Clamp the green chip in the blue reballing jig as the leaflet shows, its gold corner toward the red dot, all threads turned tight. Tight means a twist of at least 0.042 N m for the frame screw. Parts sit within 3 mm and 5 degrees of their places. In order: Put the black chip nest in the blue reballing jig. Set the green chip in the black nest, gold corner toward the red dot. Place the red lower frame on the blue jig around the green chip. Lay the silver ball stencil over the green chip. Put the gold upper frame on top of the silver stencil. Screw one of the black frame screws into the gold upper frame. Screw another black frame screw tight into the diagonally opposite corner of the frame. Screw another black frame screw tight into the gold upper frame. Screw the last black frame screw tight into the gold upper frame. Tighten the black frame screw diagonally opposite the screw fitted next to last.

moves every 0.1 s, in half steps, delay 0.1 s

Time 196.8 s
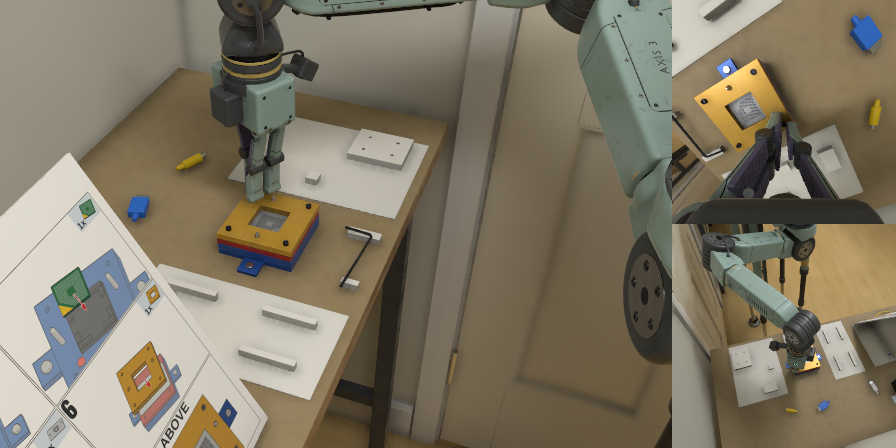C540 R479635433500600500432500574006e569574445

hold
hold
R499500502500492500500
R496494503500452500500
R495486502500408500500
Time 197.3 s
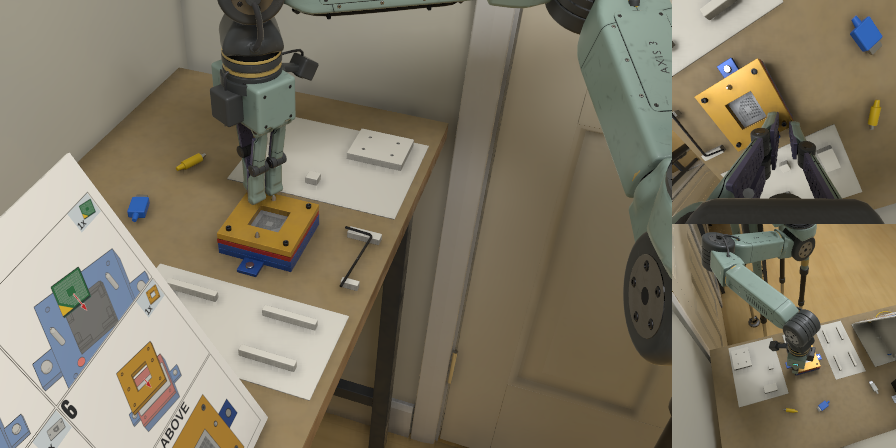C540 R479634434500600500424500565013e569575445

R493488501500386500500
R493496501500380500500
R493500501500380500500e490536511
R494500499500378500500
R495500497500380500500
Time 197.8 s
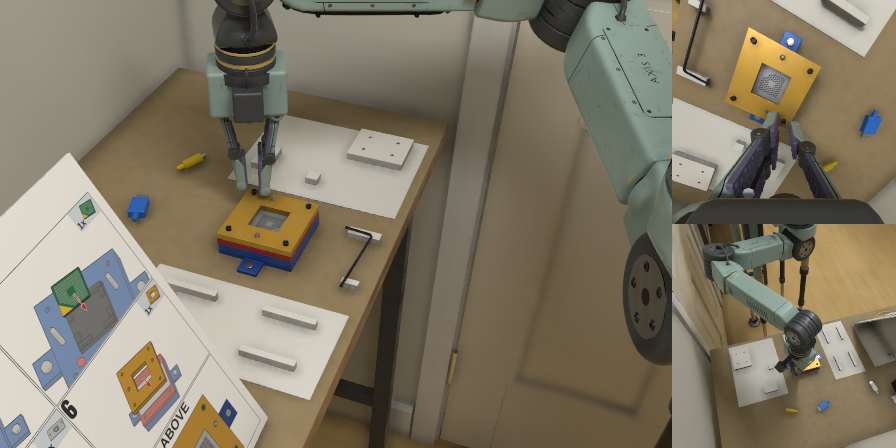C540 R477633434500600500405500468013e566582447

R496502496500378500500
R496506496500380500500
R496510494500378500500
R496510494500378500500
R499504493500380500500e500500500
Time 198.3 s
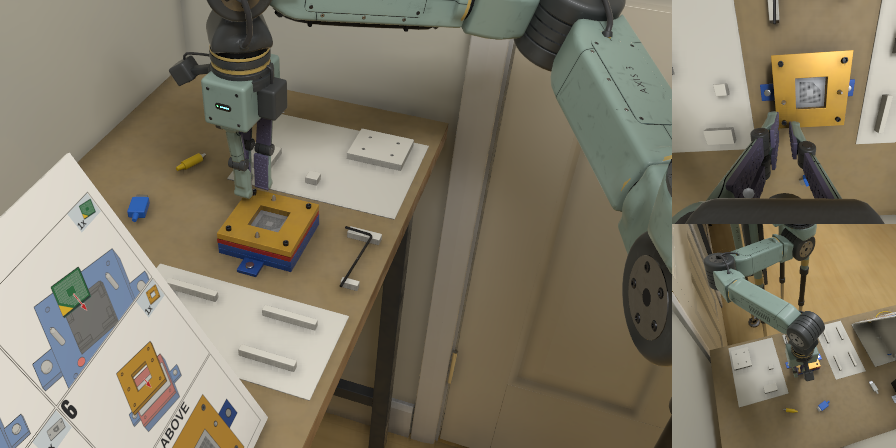C540 R476634433500600500482500402013e564589448

R501500494500378500500
R503498495500380500500
R504502493500382500500
R504500496500382500500e505488498
R506494496500380500500e508480497
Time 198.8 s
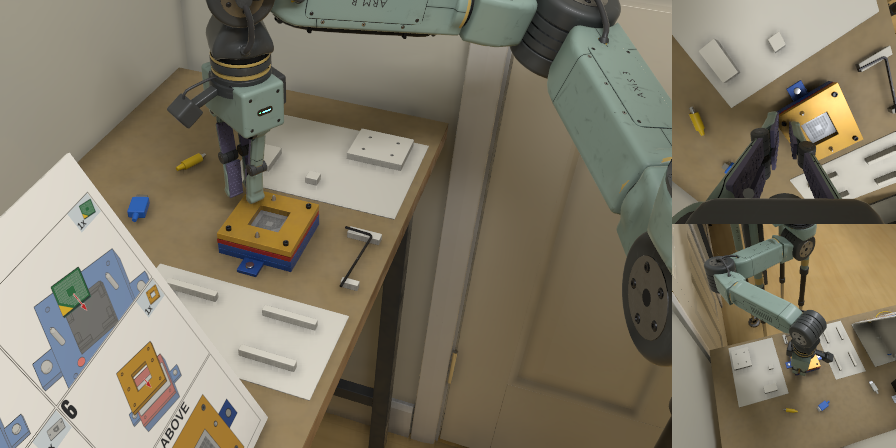C540 R477635431500600500577500436013e564589448

R505488498500378500500
R505492498500378500500e506500501
R506498501500380500500e505490498
R506500501500380500500
R505500503500382500500
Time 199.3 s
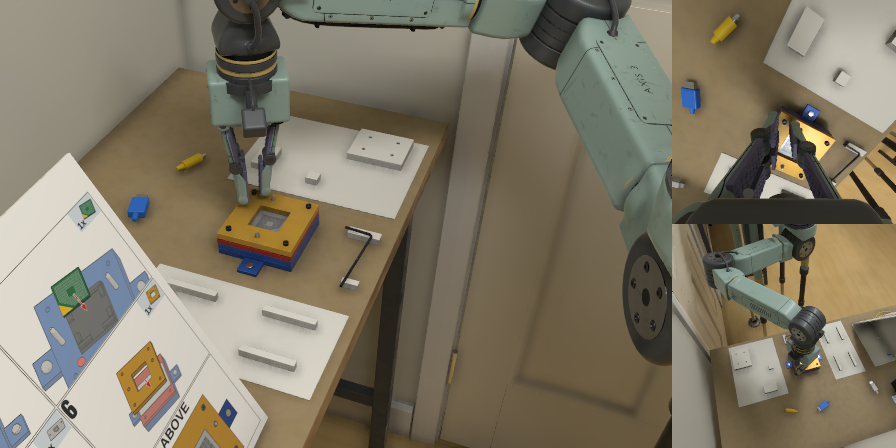C540 R478633431500600500593500538013e566587448

R504508504500380500500e506500501
R504514504501386498500e507490499
R505510503501426498500e503494499
Re502502501
hold
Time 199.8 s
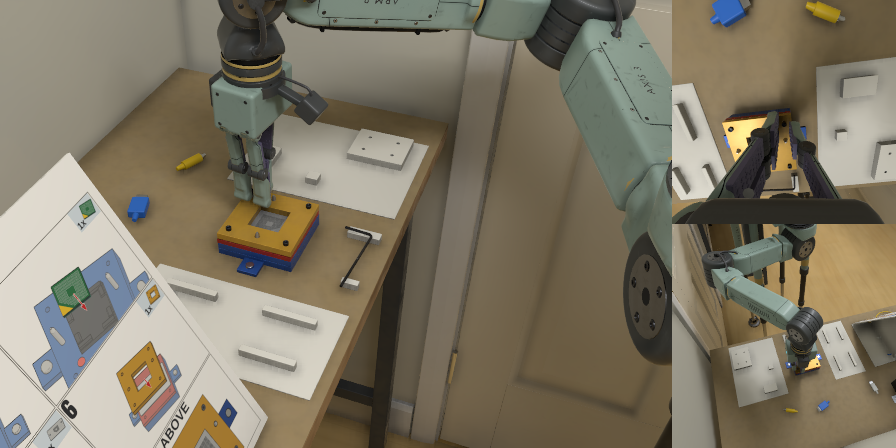C540 R479635432500600500542500591013e567588448

R500500500500500500487
hold
hold
hold
hold
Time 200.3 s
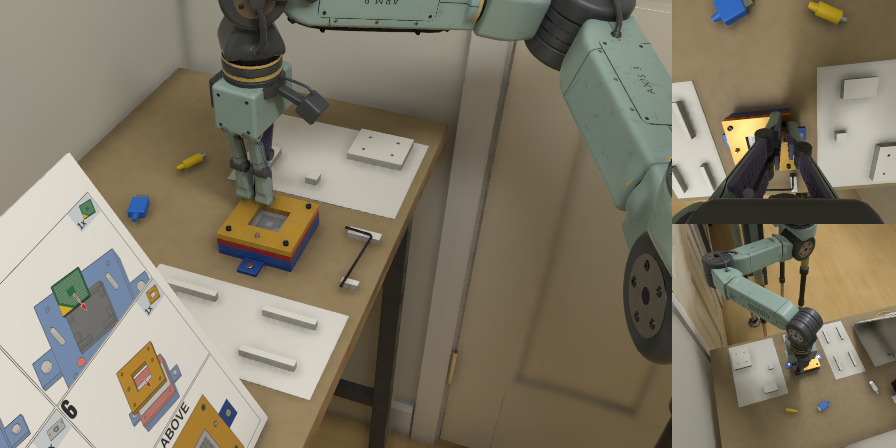C540 R479635432500600500542500591006e567588448

hold
R498500499500508500500
R496500498500548500500
R496500496500590500500
R495500497499614502500
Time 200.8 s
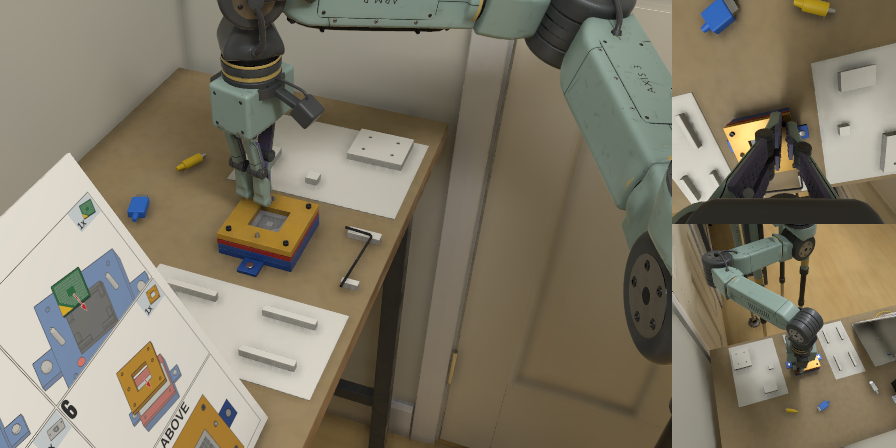C540 R479635431500600500560500580005e567587448

R493500496499620502500
R492500498500622500500
R494500499500620500500
R493500501502620501500
R494500504502620501500
